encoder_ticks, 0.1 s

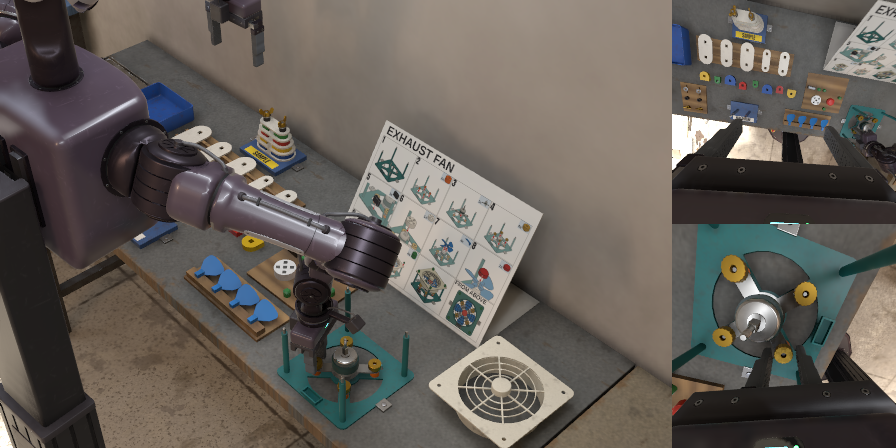R joints 65 65 -116 111 -45 -25 20, 301 -287 40, 0 0 -100, -95 -31 0, 31. L joints 136 20 -124 90 -75 42 153, 510 114 467, 0 0 -100, 0 -100 0, 110. Torso joints 924. Base. Camera -576 -1173 1452, 55 52 -65, 68 -73 -1
2792,2789,724,3308,1533,1761,2271,31,3594,2272,641,3076,1194,2528,3792,110,924,0,0,2048

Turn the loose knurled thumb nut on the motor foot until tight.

2816,2785,695,3309,1542,1764,1978,31,3594,2272,641,3076,1194,2528,3792,110,924,0,0,2048
